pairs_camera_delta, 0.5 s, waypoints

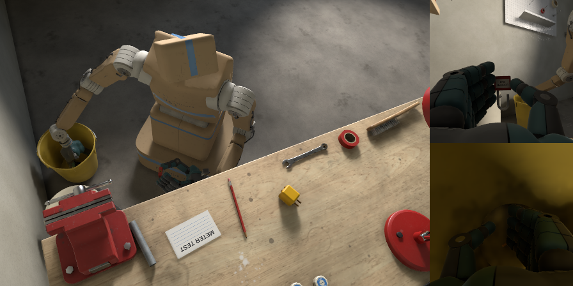R -749 125 1743, 21 67 71, -78 55 -29, 25, tips 0 -27 180, 43 24 183, 14 24 183, -14 24 183, -43 24 183. L -214 134 1308, -87 -23 -44, -3 -87 50, 32, tips 0 34 180, 43 -25 183, 14 -25 183, -14 -25 183, -43 -25 183. Camera 1707, 13 -50 -86

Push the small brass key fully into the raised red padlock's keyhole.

R: position x=-3 y=-3 z=-4 rotation rx=+0.6 ry=+0.7 rz=+1.0 grip=+1 thumb thumb_x=+0 thumb_y=+0 thumb_z=+0 index index_x=+0 index_y=+1 index_z=+0 middle middle_x=+0 middle_y=+1 middle_z=+0 ring ring_x=+0 ring_y=+1 ring_z=+0 little little_x=+0 little_y=+4 little_z=+1 | L: position x=+0 y=+0 z=+0 rotation rx=+0.0 ry=-0.1 rz=+0.0 grip=-15 thumb thumb_x=+0 thumb_y=-24 thumb_z=-7 index index_x=+0 index_y=+11 index_z=-3 middle middle_x=+0 middle_y=+13 middle_z=-5 ring ring_x=+0 ring_y=+14 ring_z=-5 little little_x=+0 little_y=+11 little_z=-3
